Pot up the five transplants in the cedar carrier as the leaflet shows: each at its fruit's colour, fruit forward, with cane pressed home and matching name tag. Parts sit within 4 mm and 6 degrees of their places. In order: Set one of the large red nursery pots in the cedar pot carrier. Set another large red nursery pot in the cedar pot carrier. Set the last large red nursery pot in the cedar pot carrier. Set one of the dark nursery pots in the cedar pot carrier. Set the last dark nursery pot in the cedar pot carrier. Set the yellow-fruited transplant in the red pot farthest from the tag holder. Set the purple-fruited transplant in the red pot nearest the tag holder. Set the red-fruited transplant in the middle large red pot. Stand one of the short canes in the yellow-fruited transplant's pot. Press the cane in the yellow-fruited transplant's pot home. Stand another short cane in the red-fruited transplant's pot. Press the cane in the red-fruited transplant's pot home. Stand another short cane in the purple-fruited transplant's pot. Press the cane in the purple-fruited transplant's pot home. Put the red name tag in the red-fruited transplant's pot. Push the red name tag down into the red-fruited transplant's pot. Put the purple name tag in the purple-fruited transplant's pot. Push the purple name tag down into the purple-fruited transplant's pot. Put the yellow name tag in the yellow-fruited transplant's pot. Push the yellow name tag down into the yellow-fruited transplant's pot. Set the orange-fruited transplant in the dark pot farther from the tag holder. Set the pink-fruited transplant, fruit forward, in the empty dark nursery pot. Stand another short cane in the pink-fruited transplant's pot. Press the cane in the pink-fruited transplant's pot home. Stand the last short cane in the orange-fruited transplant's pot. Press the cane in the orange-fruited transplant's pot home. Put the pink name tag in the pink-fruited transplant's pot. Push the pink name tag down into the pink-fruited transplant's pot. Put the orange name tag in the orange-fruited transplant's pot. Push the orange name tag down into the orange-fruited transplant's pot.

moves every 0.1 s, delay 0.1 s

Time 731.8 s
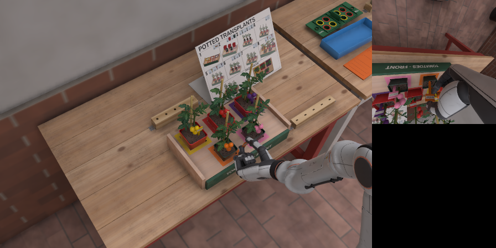C554 R554792431470516594452582471011t521544677i522588678m509564589r485561580l469559572e596658337

Ri500496499m500499505r500499504l501498504
Rm500499505r500499503
R500499499
hold
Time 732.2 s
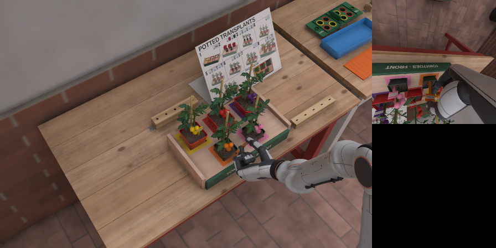C554 R554792431470516594452582471010t522543677i522588678m509562595r486559584l469557576e596658337

Rr500500501l501500501
hold
hold
R501500500
R502500500
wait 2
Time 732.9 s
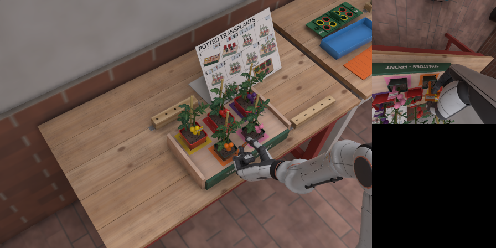C554 R554792431470516594452582471010t522543677i522588678m509562595r486559585l470557577e596658337

hold
R495502508500501501500
R489505517501501502500
R487507520501501503500
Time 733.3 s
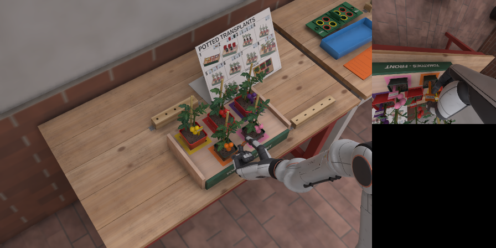C554 R553792433470515594451582471010t522543677i522588678m509562595r486559585l470557577e595659338

R488508516500501503500
R492509509t500504499i501494499
R496509502t500505499m500501499r500500499l500500499
R498506499t500506499i501493498m500501498r500500498l500501498
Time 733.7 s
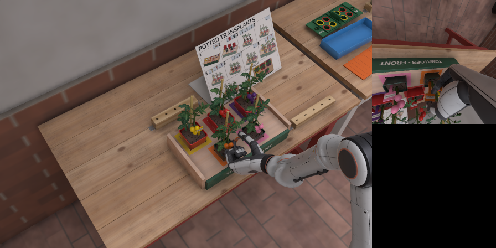C554 R548796440471514595448581472010t522543677i522588678m509562595r486559585l470557577e592664345

R499505498t499504500i500496499
Rt500503499m500500501r499500500l501500500
Rt500504499i500497499r500500501l501499501
Rm500500502l501499502
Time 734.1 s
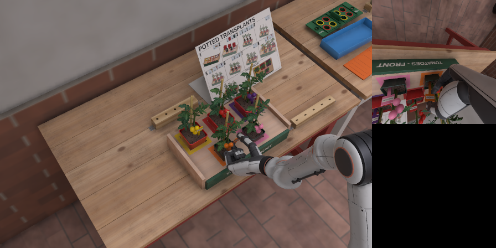C554 R547799440471514595448581472011t521543677i522587678m509563594r485559584l469558576e591666347

hold
hold
R499500499501500499500
R498501499501499497500
R499501498
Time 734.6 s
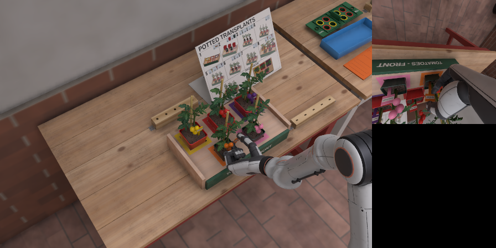C554 R547799440471514595448581472011t521543677i522588678m509562595r486559585l470557577e591666347

hold
hold
hold
R498500500500500497500
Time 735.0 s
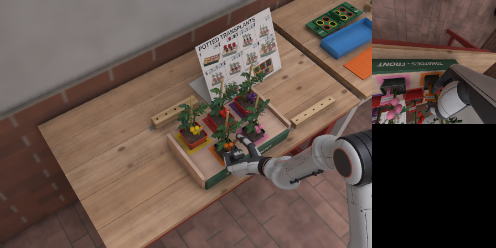C554 R547800439470514594450582472011t521543677i522588678m509562595r486559585l470557577e590666347

R496500500500500493500
R495500499501500490500
R494501499501499490500t500503499i500497499m500500501r500500501
R496500499500500493500t500501500i500499500r500500501
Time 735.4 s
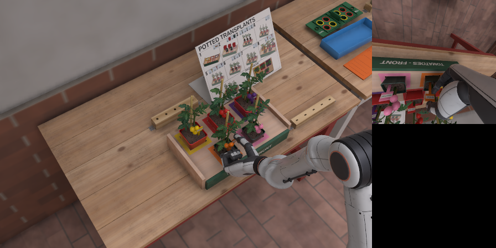C554 R545800440471516594460588473010t521543677i522588678m509562595r486559585l470557577e588665345

R499497499499500498500t500499500i500501500m500500499r500500499
R501496498495500500500t500498500i500501500m500500499r500500499
R502497499492500500500t500498500i500502500
R502497499491500501500t500498500
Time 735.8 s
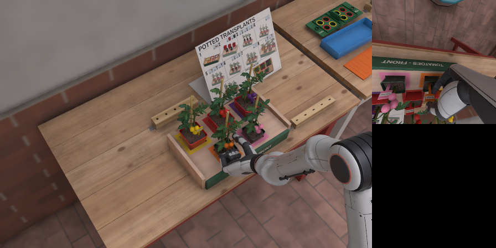C554 R544800439472522593464588468013t521541677i522589678m509562595r486559585l470557578e587664343

R502497500491500501500
R503497500491500500500i499501500m500500503r500500503l500500502
R502498500491500500500i499501500
R500499499492501501500i500501500m499501505l501498503
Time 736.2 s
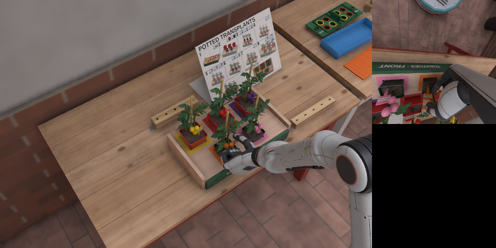C554 R545800439471534590464583457015t521540677i522591678m509562597r486559587l469557579e589662341

R498502497493501502500i500501500m499500503r500500503l501499504
R496504496494501502500m500500503l500500502
R495504496494501502500m500500503r499500503l500500502
R496503497495501502500t501501500m500500503r499499502l500500502
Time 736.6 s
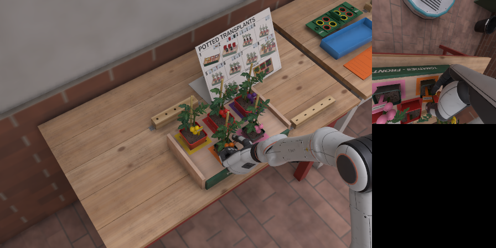C554 R543802438472543586461577449017t521539677i522593678m509562601r486559590l470556582e590662342

R498503497495501501500t501499500i500501500m500500503r500499502
R502499494496501501500t501495500i500505500m500500503
R505493491t501494500r500499502
R508490487t501495499
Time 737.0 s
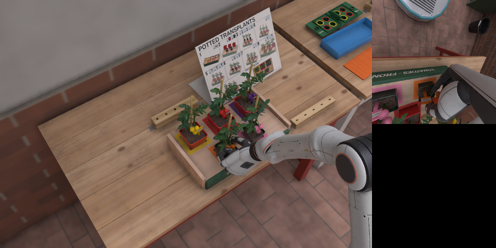C554 R543802436473548583459573445022t521536677i522596678m509562605r486558593l469555584e590663342

R509491484t500499500
R508494486t500501500
R506496490
R503498495
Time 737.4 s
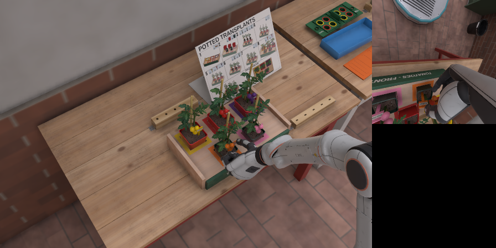C554 R546799430472548583459573445025t522534677i522598678m509562605r486557594l469556584e592659337

R501499498
hold
hold
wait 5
R504501508
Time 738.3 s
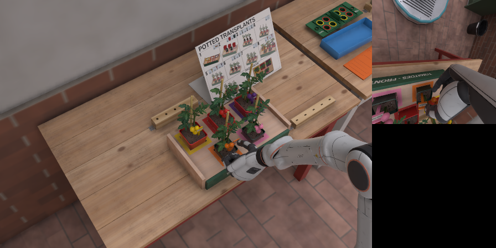C554 R546799429472548583459573445024t522534677i522598678m509562605r486557594l469556584e592658336

R506502516
R502501516
R496499512
R493498510
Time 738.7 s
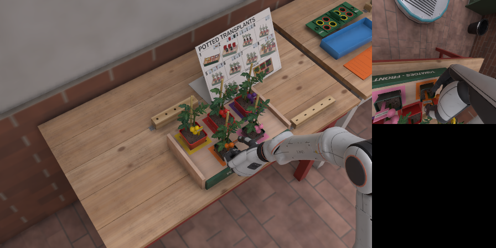C554 R547800434472548583459573445024t522534677i522598678m509562605r486557594l469556584e593660339

R493499510t500503500i500497500
R496501505t500505500i500495500
R499502501t499505500
R500502498t500503499i500497499r500500499
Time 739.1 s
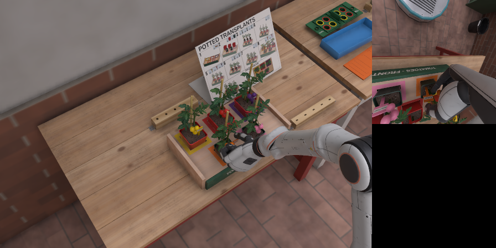C554 R544800438473548583459573445020t522537677i522595678m509562605r486557594l469556584e591662342

R499502498t500506498i500493498m500500496r500500496l501501497
R498502498t500507498i500493498m500499495r500500496l501501496
R498501497i500495499m500500495r500500496l501501496
R498501497t501504500m500500496r500500496l501501497
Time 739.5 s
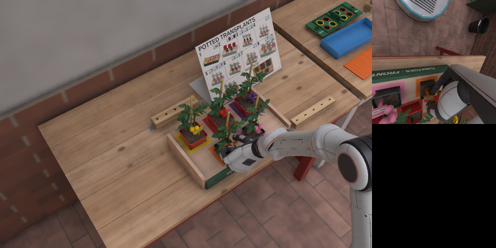C554 R544802438472548583459573445011t521542675i522588676m509562602r486557591l470556581e591663343

R498501497m500500496r500501496l501501497
R498502497t501503500m500500496r500501496l500501497
R499502497t501496501i499507502m499498507r500500507l501497505
R499503498t501495501l501497505
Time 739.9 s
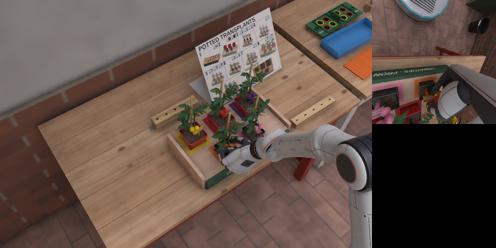C554 R543802437472548583459573445009t521544676i522586676m509562597r486558586l470558578e590663343

R500502497t501494501i499507501m499499509
R503496495t502493500i500507500m500502506l500500502
R506490491t502494500m500502503
R508489486m500502499l500501502
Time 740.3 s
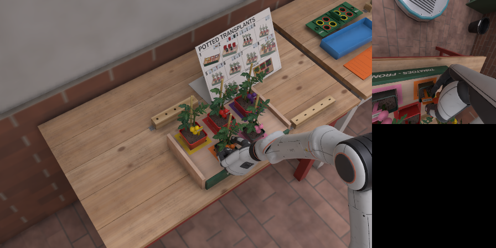C554 R542803436472548583459573445021t521535677i522595678m509560607r486557594l470555583e590663342

R509491483t500501500m500500498
R508494487t499503500i499500500
R506497492
R503499496
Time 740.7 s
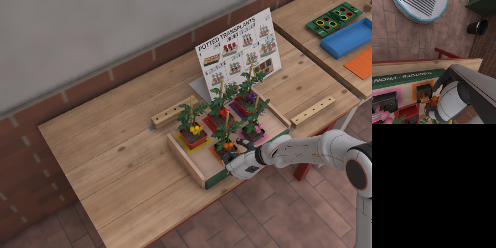C554 R546799430472548583459573445025t522533677i522598678m509562606r486557594l470556585e592659337

hold
hold
hold
R505495492t500495500i500505500
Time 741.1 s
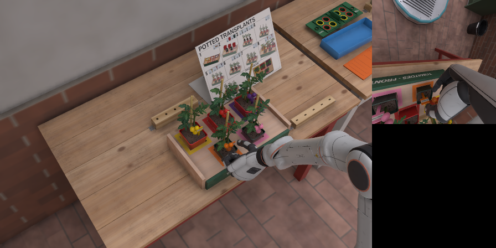C554 R546799429472548583459573445024t521535677i521598678m509562606r486557594l470556585e593658336

R510491485t500489500i500511500
R516486483t500485500i500515500
R520483487t500486500i500513500
R518485492
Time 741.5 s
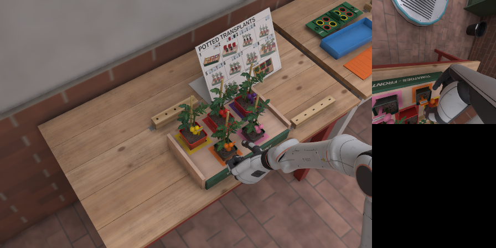C554 R549797425472548583459573445036t521527677i522607678m509562606r486557594l470556585e595655331

R513489495
R507494498
hold
hold
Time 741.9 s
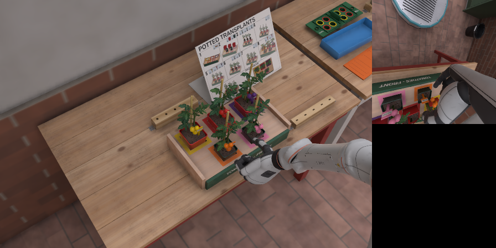C554 R556791422472548583459573445052t521516677i522616678m509562606r486557594l470556585e599652325

hold
hold
B496502500
B485508500
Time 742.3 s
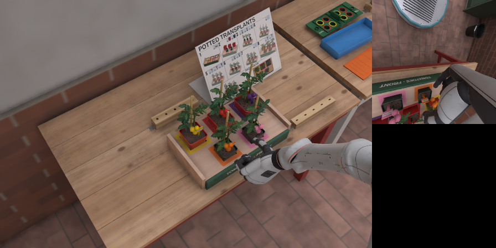C554 R556791422472548583459573445052t521516677i522616678m509562606r486557594l470556585e599652325

B472514500
B464518500
B466518500
B476513500
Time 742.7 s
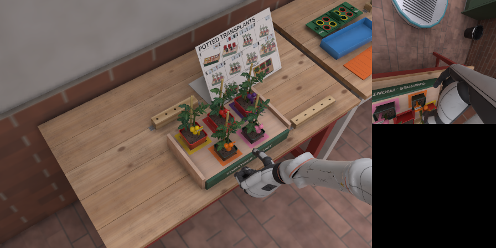C554 R555791410472548583459573445052t521516677i522616678m509562606r486557594l470556585e598652313

B490505500
hold
hold
hold
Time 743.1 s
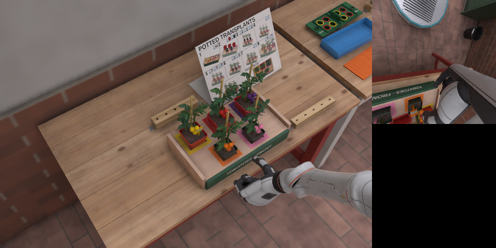C554 R554791403473548584459573445052t521516677i522617678m509562606r486557594l470556585e597652306

hold
R507494496
R513489494
R515488494
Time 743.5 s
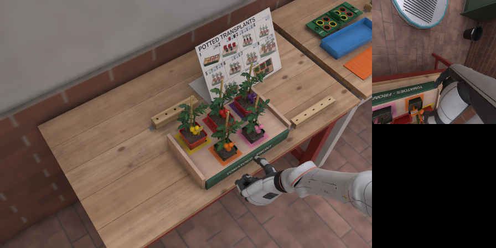C554 R556790402472548583459573445052t521516677i522617678m509562606r486557594l470556585e597652305

R512491495
R506495497501500500500
R502498499
hold
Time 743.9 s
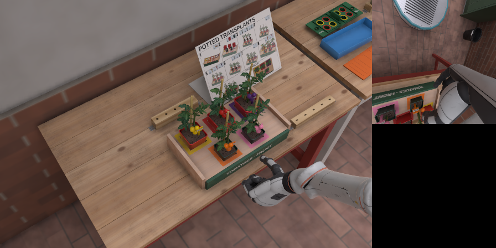C554 R560786401472547584459573445052t521516677i522617678m509562606r486557594l470556585e600650301

hold
hold
hold
hold
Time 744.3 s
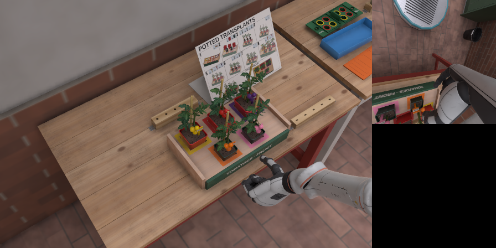C554 R560786401472547584459573445052t521516677i522617678m509562606r486557594l470556585e600650300

hold
hold
hold
hold
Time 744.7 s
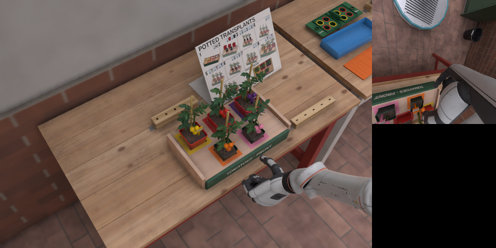C554 R560786401472547584459573445052t521516677i522617678m509562606r486557594l470556585e600650300

done
